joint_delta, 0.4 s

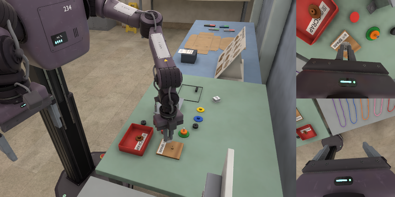R joints -16 127 18 115 -72 31 131, 417 -359 359, 0 0 -100, 0 -100 0, 110. L joints 77 8 -107 57 -67 -1 102, 550 56 59, 0 0 -100, 61 79 0, 12. Torso joints 866. Base. Camera 845 -512 711, -46 68 -58, 85 53 -5

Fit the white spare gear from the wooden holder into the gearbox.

R502501501500498502500500 L581638504707460500459488 T499 B500500500
